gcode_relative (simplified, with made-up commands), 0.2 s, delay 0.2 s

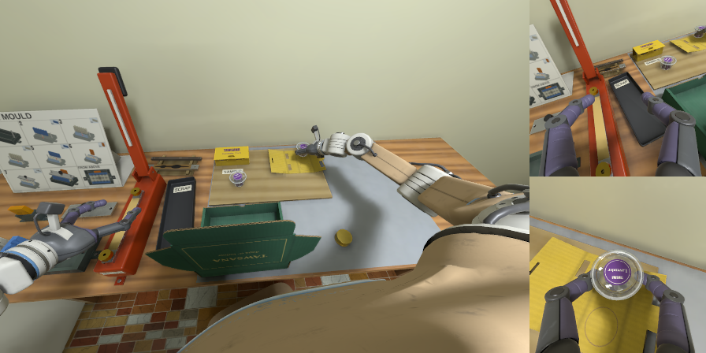R 588 -448 50, 74 -2 -67, -2 -100 1, 50, tips 0 -34 146, 0 32 146. L 440 206 213, 76 -43 -49, -55 -82 -13, 70, tips 0 43 147, 0 -43 147. Base. Camera 90 -32 597, 59 -26 -76, -40 -91 0

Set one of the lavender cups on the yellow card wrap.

T1 G91 G1 X0.2 Y-0.7 Z-4.1 A0.0 B0.0 C0.0 S35.0
T2 G91 G1 X0.0 Y0.0 Z0.0 A0.0 B0.0 C0.0 S69.7
